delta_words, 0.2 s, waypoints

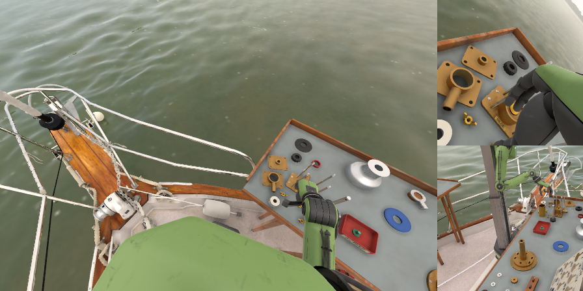R 337 635 165, 14 99 -3, 40 -3 92, 52, tips 15 14 124, 24 80 125, 7 80 125, -10 40 66. Base. Camera 772, 0 83 55, 100 0 0

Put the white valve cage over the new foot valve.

R left 40 down 22 away 2 tipnear 1 ccw 7 tipleft 1 close 1t500500500i500500500m500500500r500500500 B500500500
